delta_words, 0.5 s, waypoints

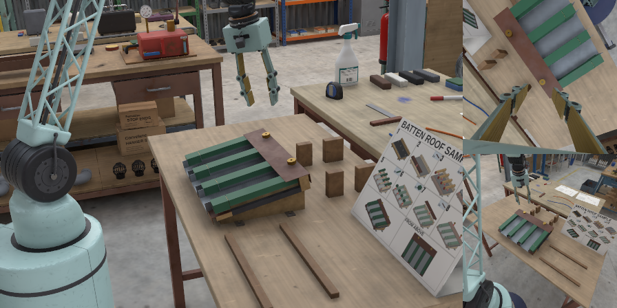R 61 562 1801, 17 98 5, -88 13 45, 70. Base. Camera 816, -2 38 92, 100 6 0

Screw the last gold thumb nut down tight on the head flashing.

done
